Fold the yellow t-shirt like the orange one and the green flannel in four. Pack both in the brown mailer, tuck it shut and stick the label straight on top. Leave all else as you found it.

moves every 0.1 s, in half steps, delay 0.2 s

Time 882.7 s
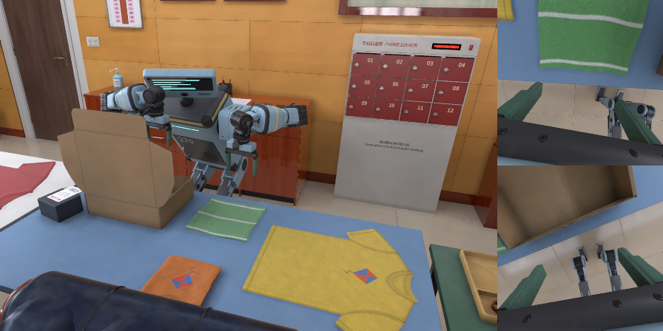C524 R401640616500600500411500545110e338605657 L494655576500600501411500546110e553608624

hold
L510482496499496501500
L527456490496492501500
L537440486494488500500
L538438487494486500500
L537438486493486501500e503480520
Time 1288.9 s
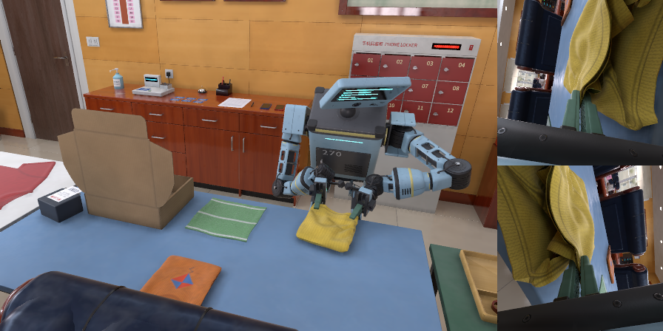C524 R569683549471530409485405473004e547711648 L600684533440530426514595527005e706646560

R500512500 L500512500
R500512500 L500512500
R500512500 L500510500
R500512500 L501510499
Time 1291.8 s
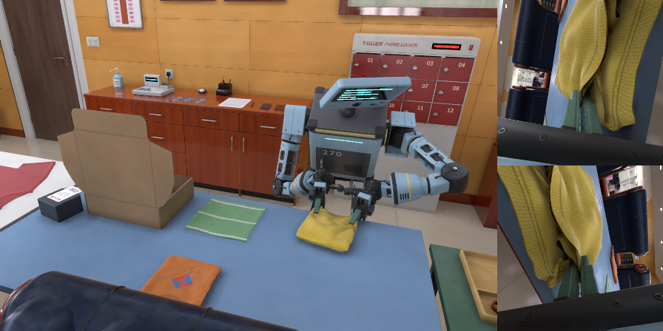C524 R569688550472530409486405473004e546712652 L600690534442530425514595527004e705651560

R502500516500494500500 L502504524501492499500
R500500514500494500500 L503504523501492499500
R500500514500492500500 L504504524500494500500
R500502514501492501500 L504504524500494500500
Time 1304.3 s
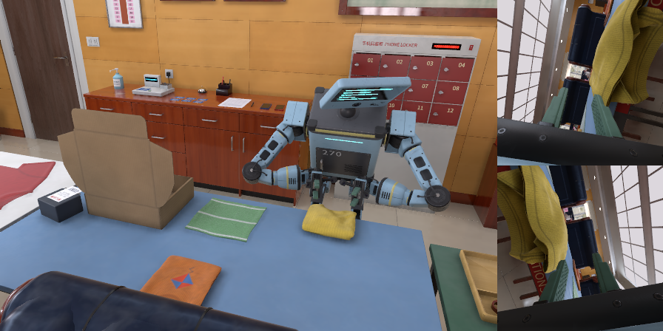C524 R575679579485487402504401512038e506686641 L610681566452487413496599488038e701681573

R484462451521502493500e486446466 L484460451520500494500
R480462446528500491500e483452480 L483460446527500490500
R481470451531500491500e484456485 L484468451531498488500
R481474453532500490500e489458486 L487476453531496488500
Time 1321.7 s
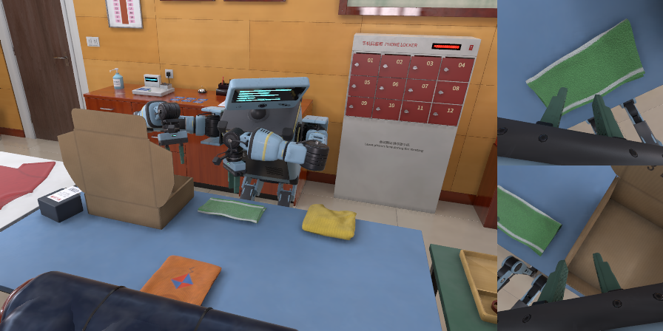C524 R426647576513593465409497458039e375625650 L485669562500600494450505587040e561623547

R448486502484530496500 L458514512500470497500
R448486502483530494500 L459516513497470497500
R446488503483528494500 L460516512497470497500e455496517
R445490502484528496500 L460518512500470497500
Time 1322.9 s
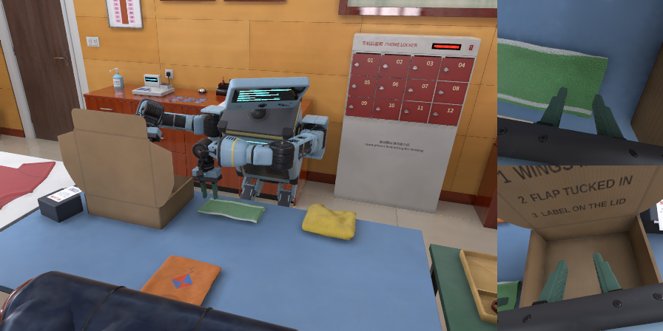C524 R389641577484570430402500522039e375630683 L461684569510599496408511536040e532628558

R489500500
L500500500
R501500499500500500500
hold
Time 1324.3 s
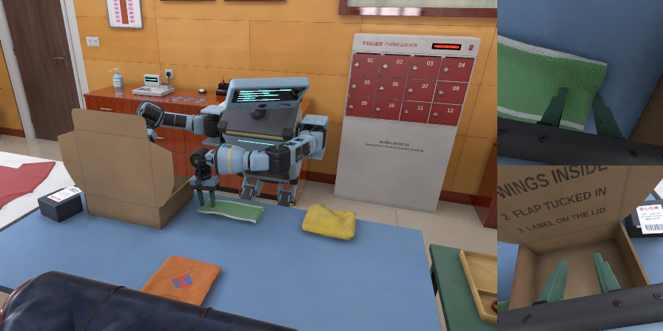C524 R382641578477564427405500530039e376631688 L459692570510599496406511532040e529633559

L506506497500500500490
L507506499
L507506499501500499492
L508506497
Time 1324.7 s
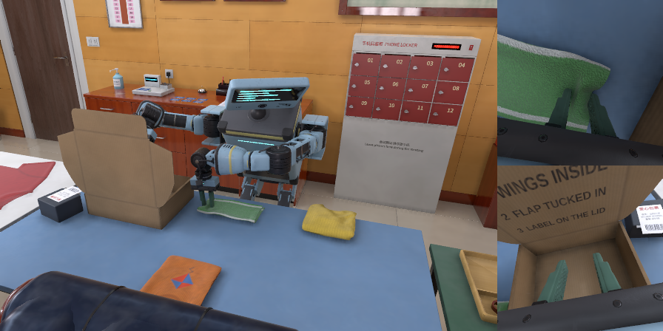C524 R382641578477564427405500530039e376631688 L459693569510599496406511532027e530633559

L508504497500500500495
L508504497
L507506499500500500493
L508506497500500500493
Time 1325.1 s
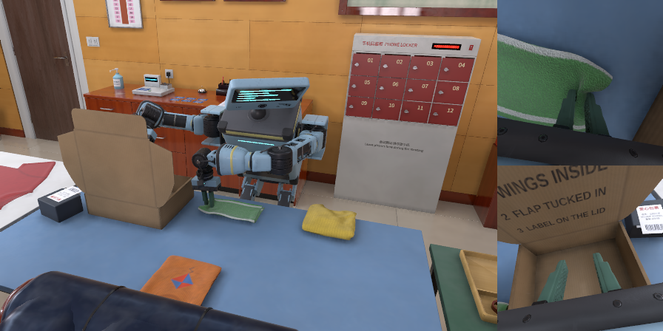C524 R382641578477564427405500530039e376631688 L461693569510599497406511532015e531633558

L508506497500500500495
L506506497501500499495
L504506499501500499495
L503504500499500499495
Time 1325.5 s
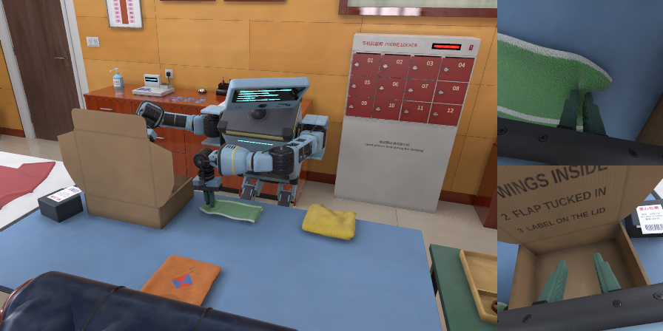C524 R382641578477564427405500530039e376631688 L462693569510599497406510532010e532633557

hold
L501506499500500500500
hold
L504502499
L511486497503500506500
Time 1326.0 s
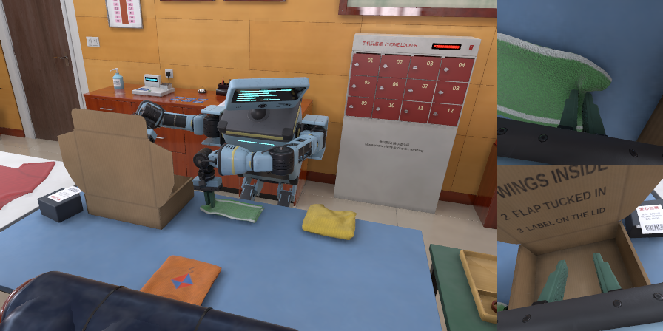C524 R382641578477564427405500530039e376631688 L462693569510599496406511531009e532633557

L518466493504500513500
L525456491506500517500
L527458493507500518500
L528460491507500518500
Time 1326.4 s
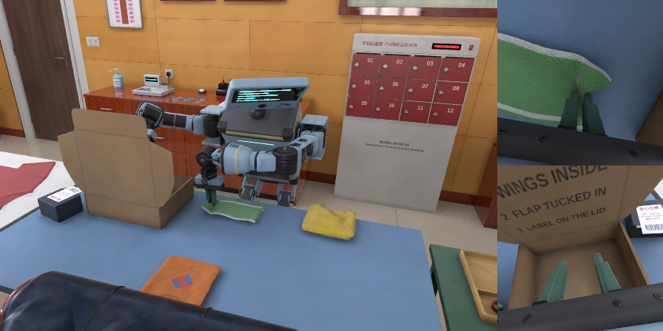C524 R382641577477564427405500530039e376631688 L465688567504600498405504531009e540631553

L530462490507500521500
L532466490507500521500e572496478
L535470490507500521500
L537470488509500523500
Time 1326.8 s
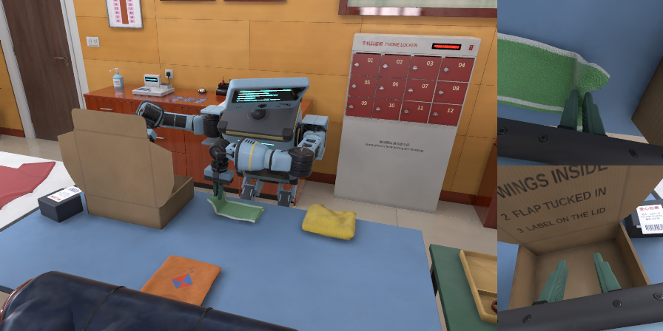C524 R382641577477564427405500530039e376631688 L470680566491600503405490531009e551631549

L540474488507500524500
L541480487507500524500
L541488487509500523500
L542498486509500523500
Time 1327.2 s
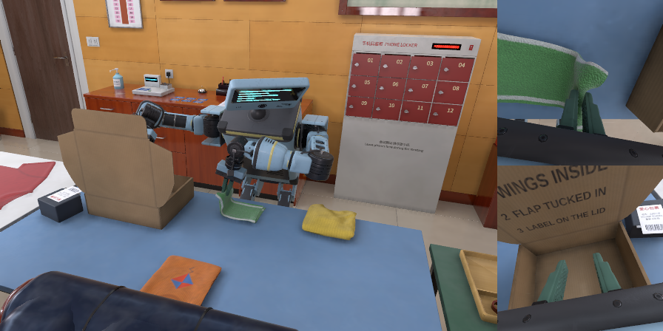C524 R382641577477564427405500530039e376631688 L479673563474596508409472530009e568632545

L542508486507500521500
L541518487507502521500
L541524487507502521500e579536519
L540526488507500521500
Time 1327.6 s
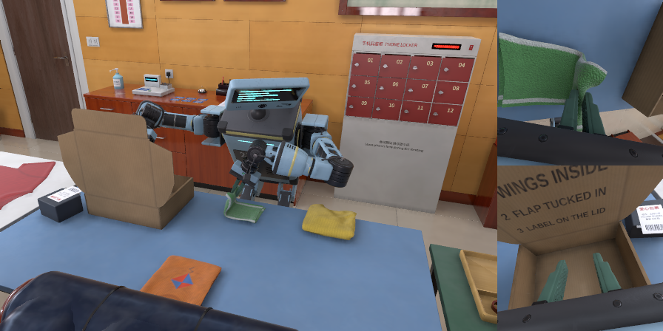C524 R382641577477564427405500530039e376631688 L488672560458590514415456527009e586639545

L537528488506500520500
L537530488507500518500
L534532488507500518500
L531534488504500518500
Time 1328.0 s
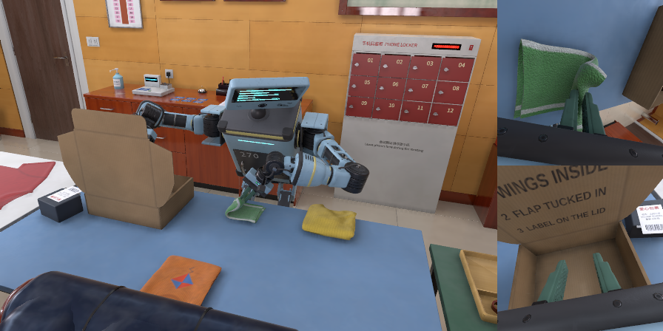C524 R382641578477564427405500530039e376631688 L497678557444581518423441525008e603647550

L528534491506500517500
L518522496504500510500
hold
hold
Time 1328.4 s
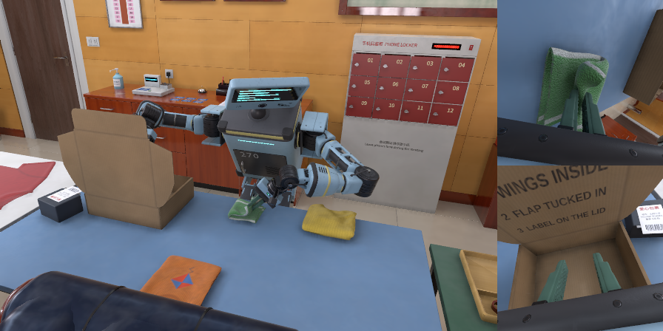C524 R382641577477564427405500530039e376631688 L504685555434572522432430522008e615654557

hold
L500500500500500500510
L501502499500500500518
L504500499
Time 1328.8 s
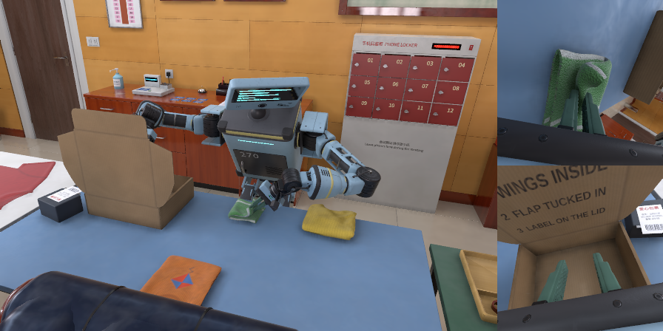C524 R382641578477564427405500530039e376631688 L505686555433571522433429522008e616655558

L508496497500500500504
L520490494497500492500
L528486491494500483500
L520490494496500487500
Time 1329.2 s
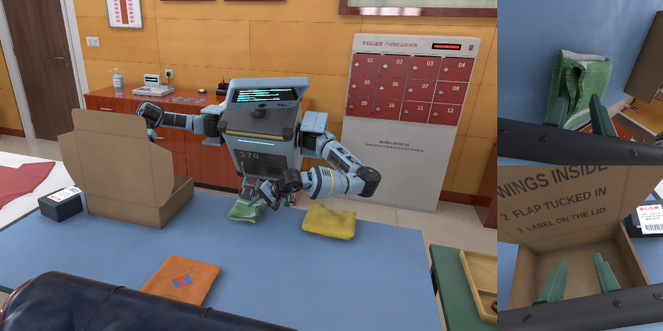C524 R382641577477564427405500530039e376631688 L505686554433571522433429522030e617655558

L506496497
L501500499
hold
L501498499499502499503
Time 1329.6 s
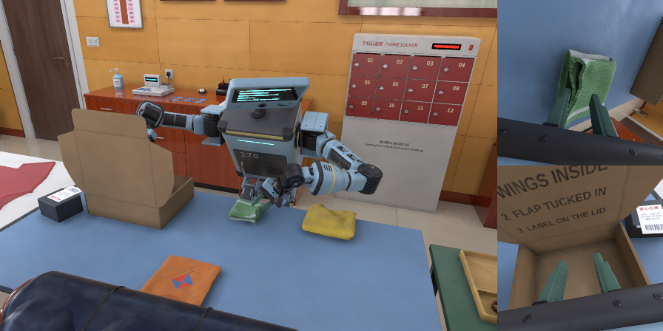C524 R382641577477564427405500530039e376631688 L509684553439577520427436524030e618652558

L506488500494510492500
L510476499490520485503
L511472497490524482500
L510474496489526480500e472466478
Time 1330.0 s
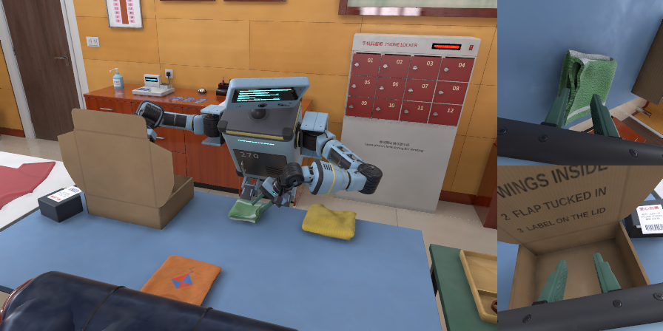C524 R382641577477564427405500530039e376631688 L510683553442579521426438527033e617650557

L508478497487528485500
L506480497486528489500
L501480499484528493500
L501480499484530496503
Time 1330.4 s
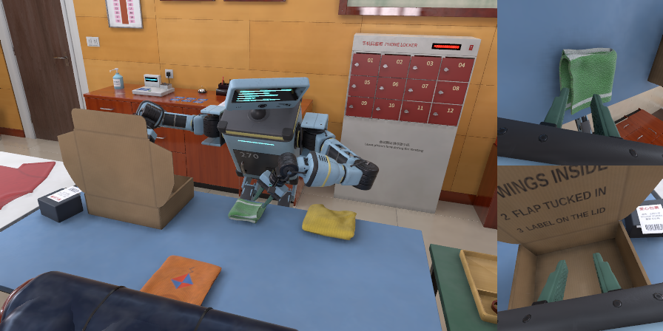C524 R382641577477564427405500531039e376631688 L512677552457587523427451547034e611644552

L500480500483530497500
L500482500483528497500
L499482499483530497500
L497482497484530499500
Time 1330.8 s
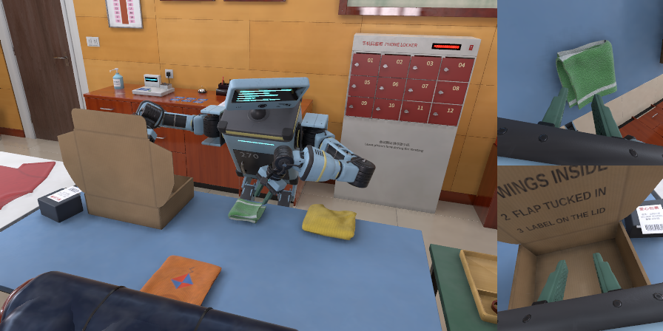C524 R382641577477564427405500530039e376631688 L513672552466592520440462570037e605640550

L496482499484530499500
L497484500483530497500
L496486501483528497500
L493486501483528497500e483480494
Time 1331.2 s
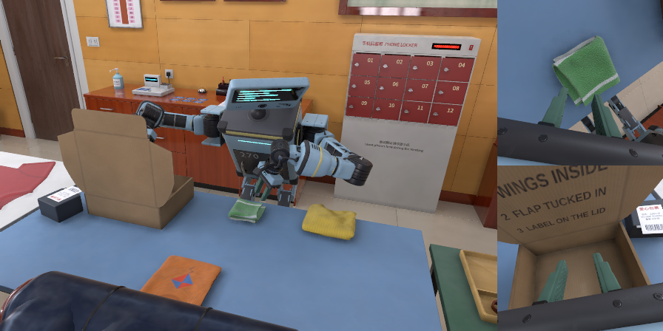C524 R382641577477564427405500530039e376631688 L512669551470594517456471585037e602638549

L492486500484530496500e483478494
L493488501484530496503
L490490501484530499500
L489492503484530499500
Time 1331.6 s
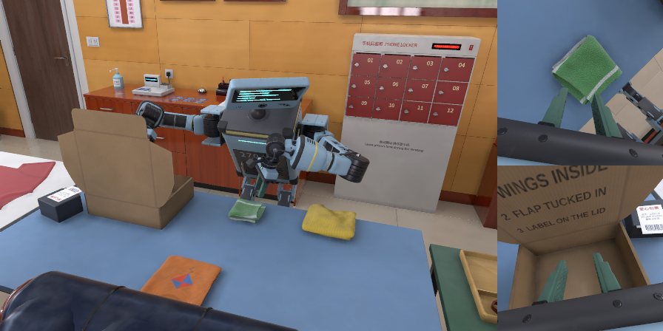C524 R382641577477564427405500530039e376631688 L511665551476597510478485596039e597633547

L487492504483530497500
L486494503483526497500
L490496501490516499500
hold
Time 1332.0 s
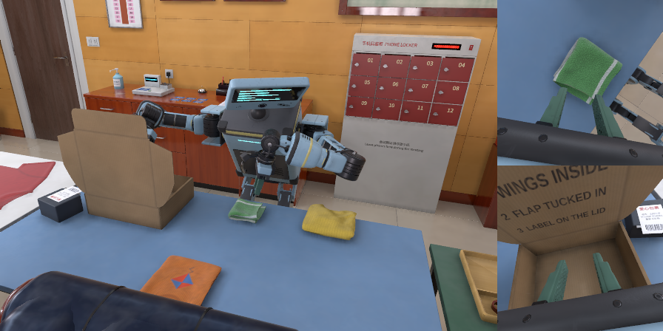C524 R382641577477564427405500530039e376631688 L508664552479598504498496600040e594632547

hold
hold
hold
R530500490503492511500 L497500492492504500500
R559500480504482524500 L496500482483508500500
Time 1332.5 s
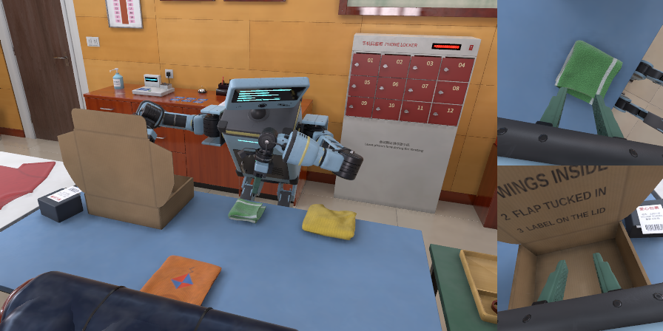C524 R382641577477564427405500530039e376631688 L507663552479598501506500600040e592631546

R568502477504480527500 L493500479479508499500
R566502478506480525500 L493500479479508499500
R566502478506480525500e494492441 L491500480479510499500e496496499
R566502476504480527500e497488438 L491500480477510500500e497490500
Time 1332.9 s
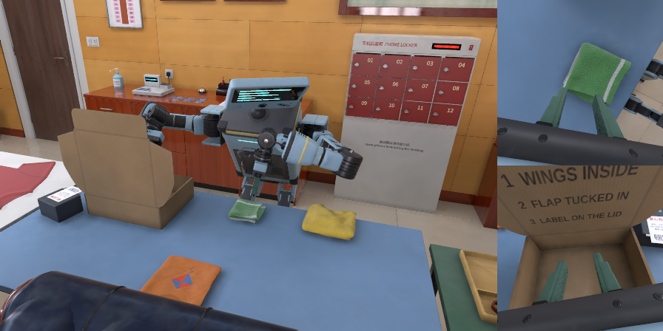C524 R393641574475563426403486520039e374631681 L506663549479597492510510599040e591630546

R566502476506478528500 L491500480477510500500
R563504476507478527500 L494500480480508500500
R562504474506480525500 L493500482480508500500
R562504474504480527500 L493498482477510500500
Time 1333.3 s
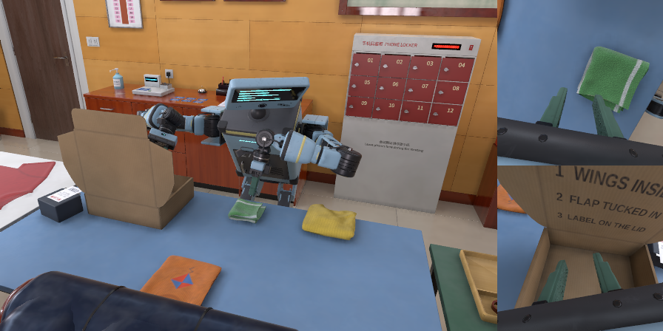C524 R409641568475561425407463501039e373629663 L504663544478595476518528594040e590628546

R561504473504478527500 L493498482477510500500
R561506470506478525500e515484431 L493500482479508499500
R559508469504478524500 L493500482479506502500
R558510470503478525500 L494500483479506504500
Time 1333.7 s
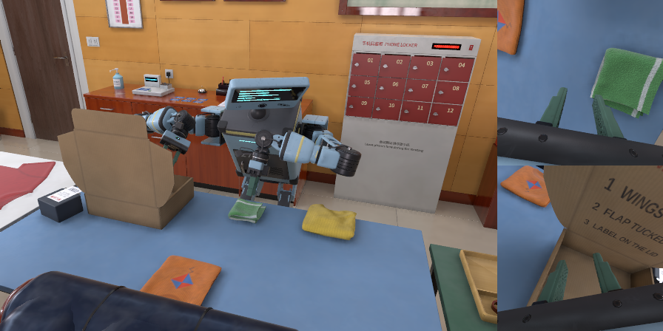C524 R421642563474559423416447487039e375628651 L503663541476590464524542588040e590628546

R558516470503476525500 L494502483477504506500
R558520470503476525500 L494500483479502507500
R556524471502476524500 L493500484479500507500
R556526471502478524500e528498446 L494502483477500509500
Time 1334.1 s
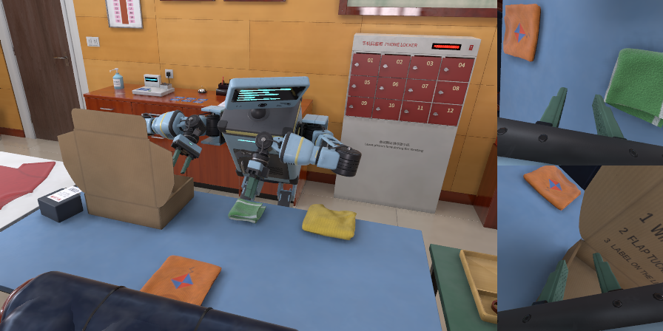C524 R435645555477556421434431470039e381626633 L501663536471581449526558577040e591629546

R555532470503478525500e529494447 L493502484477502509500
R555534470503476525500 L496502484480502509500
R555536470504476524500 L494502486480502509500
R555538470504476524500 L494504486477500509500
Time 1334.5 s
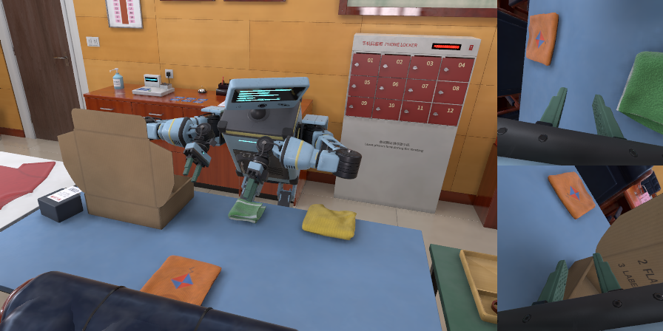C524 R446651549480554418452422460039e386626624 L500664533467571438523570568040e592631546

R554540471502476524500 L494504486477500509500e503510500
R549540473500478523500 L496504487479502507500
R531524483501486513500
R510506496501496504500 L499500499496500501500
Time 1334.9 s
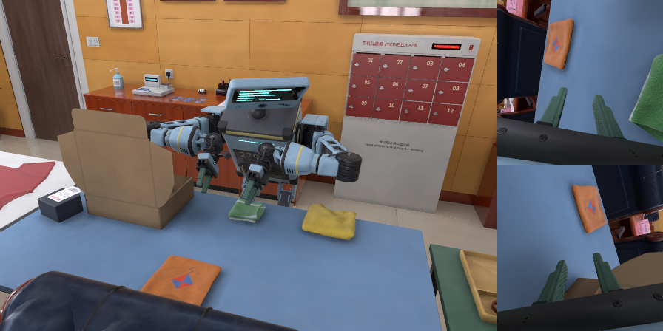C524 R458659543485553416475416452039e393628613 L498664530462558428518581555040e593634546

hold
hold
R500500500
B499502500
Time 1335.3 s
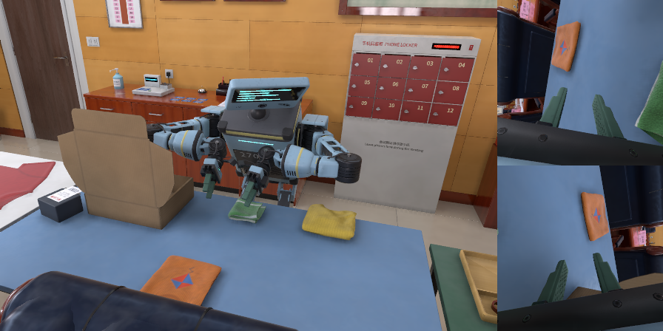C524 R462662541487552416484415450039e396628610 L498664529460552425517585550040e593635546

B498505500
B496508500
B495511500
B494515500
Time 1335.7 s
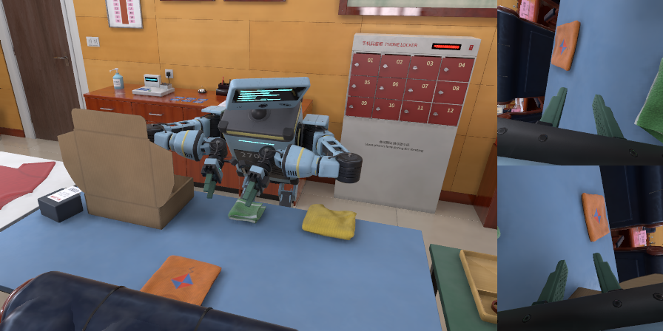C524 R464662541487552416483415450039e397628610 L499665529461553425517585550040e594635546

B492518500
B491521500
B490523499
B489526499
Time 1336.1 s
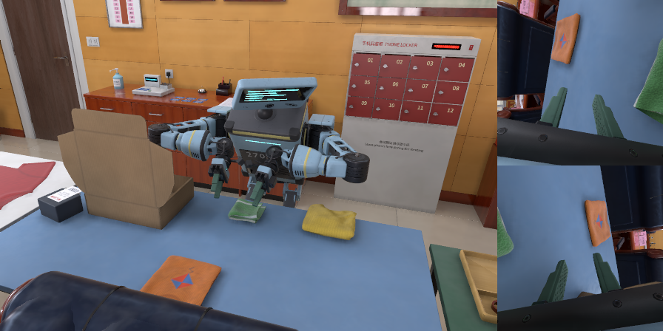C524 R473662542487552416483415450039e406628611 L508665530461553425517585550040e604634547

B487528500
B486531500
B486533500
B485534499
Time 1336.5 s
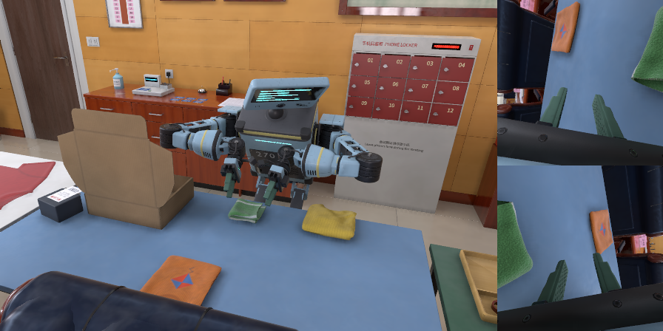C524 R486662543487552416483415450039e419628613 L522664532460553425517585550040e617634549

B485535499
B484537500
B483538500
B483538500
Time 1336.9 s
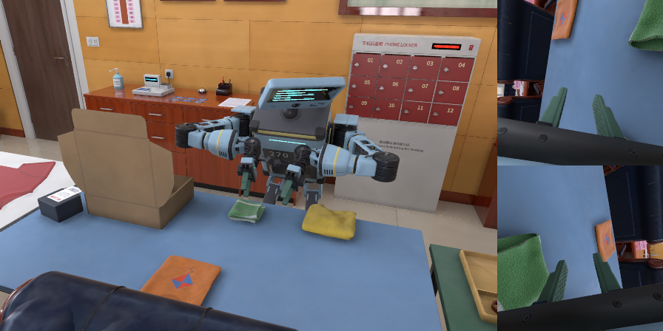C524 R500662545486552416483415450039e432628614 L536664533460553425517585550040e629634550

B483538499
B483538499
B484538500
B484538500
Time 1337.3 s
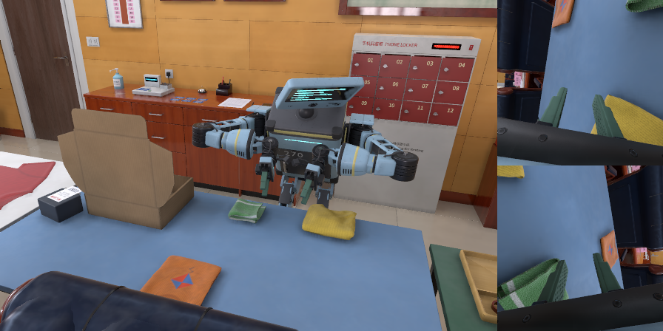C524 R519662547486552416483415450039e450628616 L554665535460553425517585550040e647634552

B484537500
B484536499
B485534499
B486532500
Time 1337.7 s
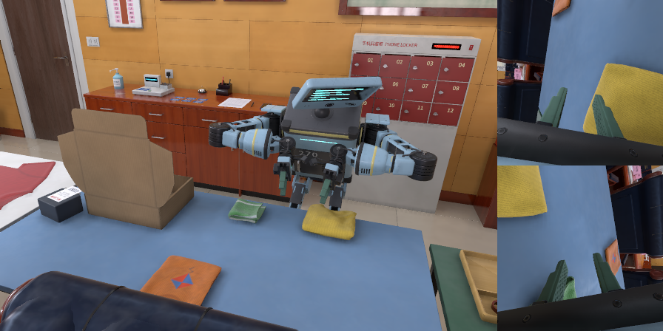C524 R537662548486552416483415450039e468628618 L572665537460553425517585550040e665634553

B487530500
B488528500
B489526500
B490523500
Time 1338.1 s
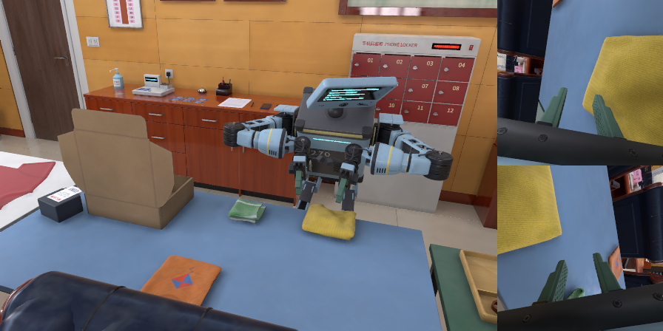C524 R552662550486552416483415450039e484628619 L588664538460553425517585550040e681634555

B491520499
B492517499
B493514500
B495511500
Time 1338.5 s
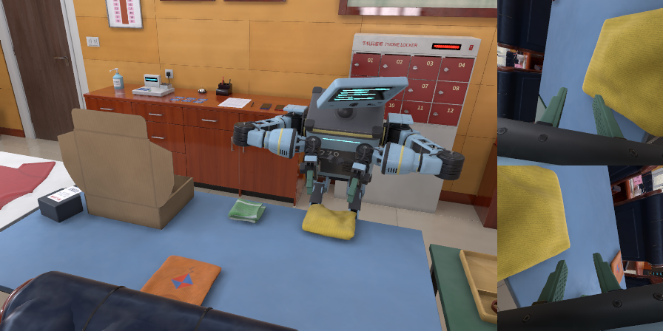C524 R562662551486552416483415450039e495628621 L598664539460553425517585550040e692634556

B497508500
B498505500
hold
hold
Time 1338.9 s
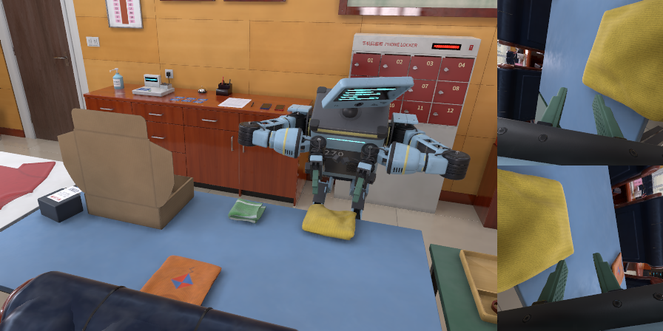C524 R567662551486552416483415450039e501628621 L603664540460553425517585550040e698634556

hold
hold
hold
R503504514487500504500 L503504514487500504500
R506508528475498509500 L506508528475502509500
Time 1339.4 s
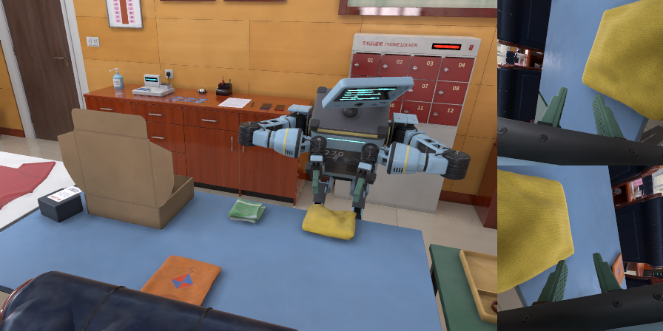C524 R567662551486552416483415450039e501628621 L603665540460553425517585550040e698634556

R509512534470496510500 L507510535470502510500
R510516532470498510500 L507512535470500510500
R512518534470498510500 L507516535470500510500
R512520537470498507500e515534487 L509520537470502510500
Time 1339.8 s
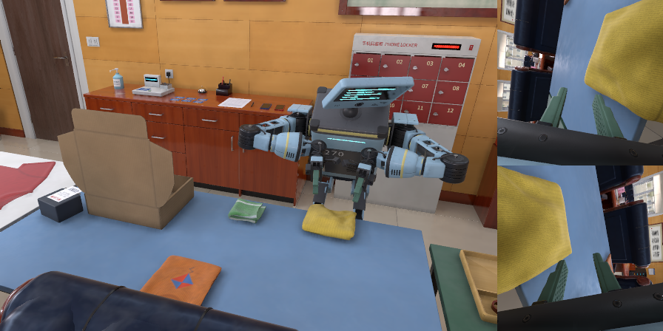C524 R569664557485536408489407466039e502635621 L604666546456536418512593534040e697641556

R512522537470498507500 L509522537470502510500
R512524537470498510500 L509524537470500510500
R512526537470498510500e520558491 L509526540470500510500
R514528540470498510509e517572500 L510526541470502510508e485562513
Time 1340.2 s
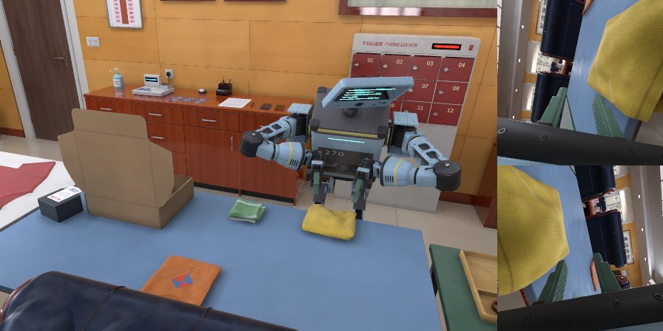C524 R571668564485516403495401484039e504641618 L606670553454516413505599516040e694648557

R517534545472498509500e517586511 L512532545472502509500e499582524
R520538548476498507510e516592521 L513538549476502507516e507590532
R517542545479498507500e512590531 L512542548477502506500e512588540
R516546541477498509515e510584538 L512546542476502507515e517580542
